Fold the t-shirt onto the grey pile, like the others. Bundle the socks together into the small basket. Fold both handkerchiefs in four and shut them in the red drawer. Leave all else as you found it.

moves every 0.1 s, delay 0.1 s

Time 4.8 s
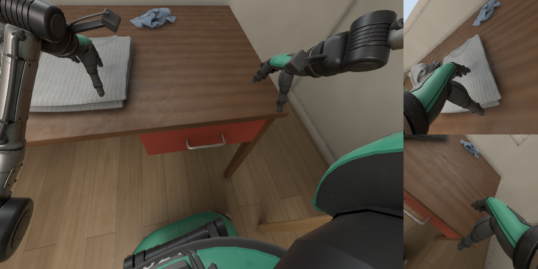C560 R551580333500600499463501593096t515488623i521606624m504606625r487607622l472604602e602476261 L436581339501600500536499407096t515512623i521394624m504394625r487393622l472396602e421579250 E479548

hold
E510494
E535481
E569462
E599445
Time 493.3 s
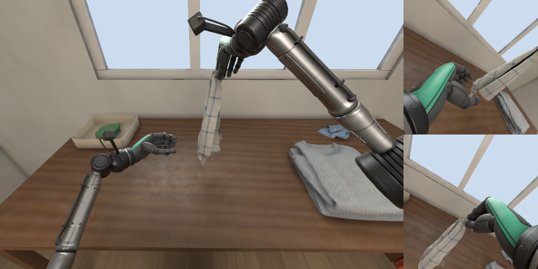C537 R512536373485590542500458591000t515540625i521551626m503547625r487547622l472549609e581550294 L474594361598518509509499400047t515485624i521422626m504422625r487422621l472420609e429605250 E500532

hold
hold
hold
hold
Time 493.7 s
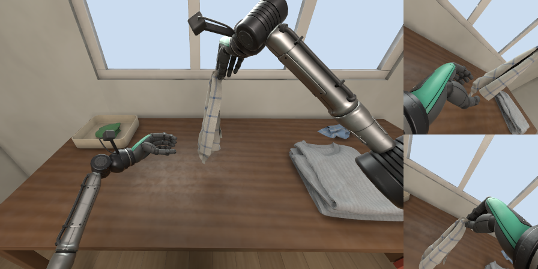C537 R512536373485590542500458591000t515540625i521551626m503547625r487547622l472549609e581550294 L475594360598518509509499400047t515485624i521422626m504422625r487422621l472420609e429605250 E500532

hold
hold
hold
hold
hold
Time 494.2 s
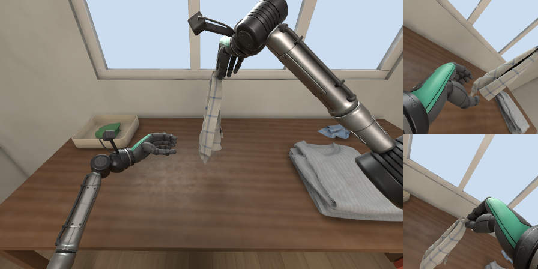C537 R512536373485590542500458591000t515540625i521551626m503547625r487547622l472549609e581550294 L475594360598518509509499400047t515485624i521422626m504422625r487422621l472420609e429605250 E500532

hold
hold
hold
hold
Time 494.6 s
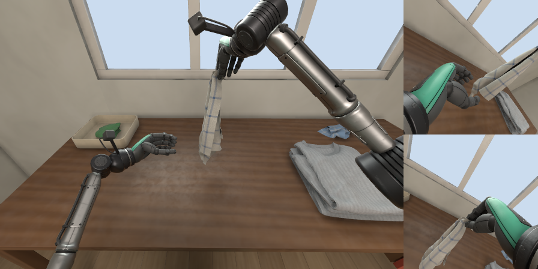C537 R512536373485590542500458591000t515540625i521551626m503547625r487547622l472549609e581550294 L475594360598518509509499400047t515485624i521422626m504422625r487422621l472420609e429605250 E500532

hold
hold
hold
hold
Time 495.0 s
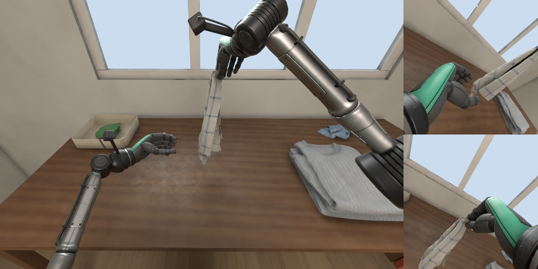C537 R512536373485590542500458591000t515540625i521551626m503547625r487547622l472549609e581550294 L475594360598518509509499400047t515485624i521422626m504422625r487422621l472420609e429605250 E500532

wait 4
L500499500
Le482495500
Le465489500
L499500500e460485501
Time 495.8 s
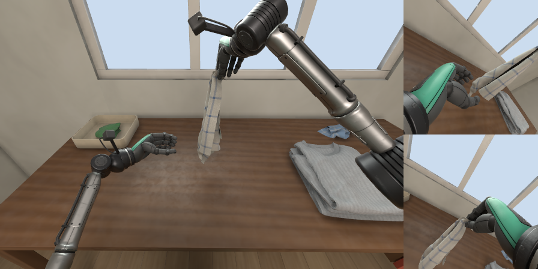C537 R512536373485590542500458591000t515540625i521551626m503547625r487547622l472549609e581550294 L475594360598518509509500400047t515485624i521422626m504422625r487422621l472420609e426604250 E500532

Le462482503
Le464480504
Le468478505
Le472478506
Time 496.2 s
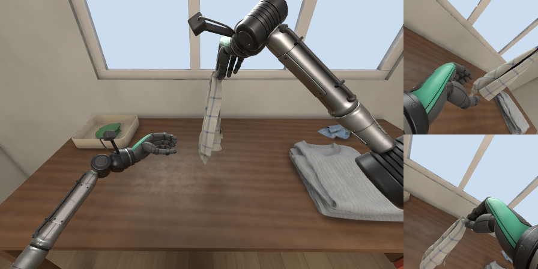C537 R512536373485590542500458591000t515540625i521551626m503547625r487547622l472549609e582550294 L475594361598518509509500400047t515485624i521422626m504422625r487422621l472420609e410597251 E500532

L499499500e475477507
Le478478507
L499499500501500500500e481479507
Le484480507
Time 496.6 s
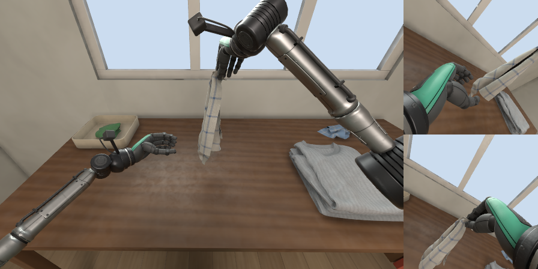C537 R512536373485590542500458591000t515540625i521551626m503547625r487547622l472549609e581550294 L475594360598518509509499400047t515485624i521422626m504422625r487422621l472420609e399587254 E500532

Le487481507
Le489482507
Lt500498500i500502500m500502500r500501500l500502500e491485506
R500499500500502500500 L500500499500498500500t500495500i500503500m500501500
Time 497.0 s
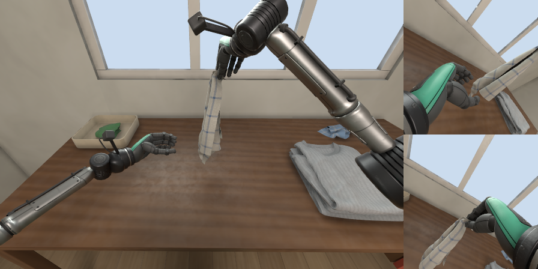C537 R512536373485590542500458591000t515540625i521551626m503547625r487547622l472549609e581550294 L475594360598518509509500400047t515485624i521422626m504422625r487422621l472420609e393579257 E500532

R500499500500505500500 L502500497500496500500t500498500i500502500m500501500
R499499499500508500500 L503501495500494500500
R499500499500511500500 L504501494500492500500t500501500
R499499499500512499500 L505501494500491500500
